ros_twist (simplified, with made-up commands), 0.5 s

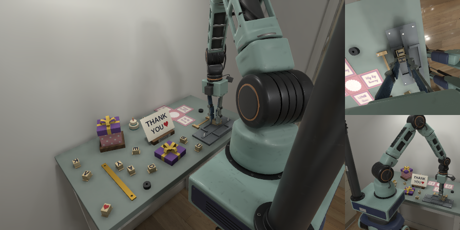R 349 -287 869, -11 1 -99, -99 1 11, 23. Base. Camera -98 383 1358, 63 -58 -51, -69 -73 -3

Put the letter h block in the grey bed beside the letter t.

twist: {linear: {x: -0.001, y: -0.003, z: -0.012}, angular: {x: 0.00, y: -0.16, z: 0.00}}
gripper: {position: 0.000}
cmd_vel: {linear: {x: 0.000, y: 0.000}, angular: {z: 0.000}}
